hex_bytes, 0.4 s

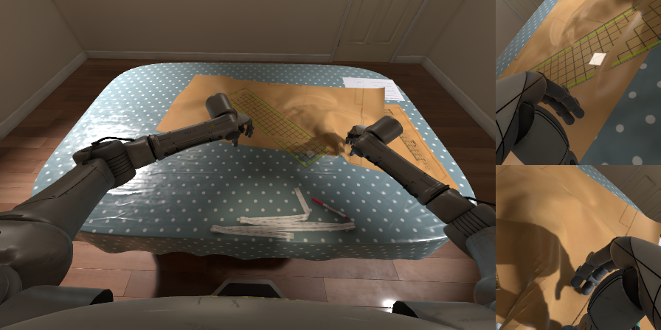R 443 646 574, 3 100 1, 20 -2 98, 48, tips 13 19 134, 25 83 135, 6 83 135, -10 43 71. L -23 611 589, -6 100 -3, -59 -6 -81, 65, tips 12 -10 134, 25 -91 135, 7 -91 135, -11 -44 71. Camera 663, 0 80 59, 100 0 0

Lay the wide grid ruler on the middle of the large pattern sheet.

8048058038008007FFAE780080080080080080080080080080080080078368488D72282A9085FE800800800800800800800800800800800800
